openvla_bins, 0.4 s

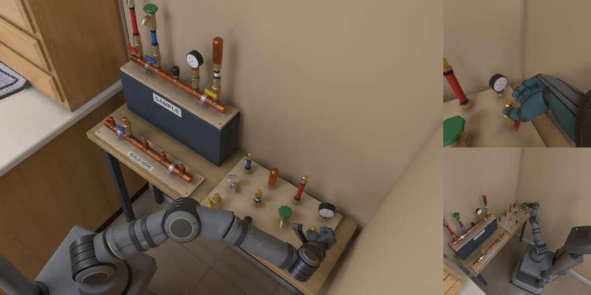R 281 250 1122, -12 -10 99, 99 -7 11, 24, tips 13 21 104, 18 59 105, 4 57 105. Base. Camera 1105, 4 -62 -78

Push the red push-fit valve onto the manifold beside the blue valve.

127 127 134 128 129 127 38 128 131 128 128 126 129 128 124 128 128 128 128
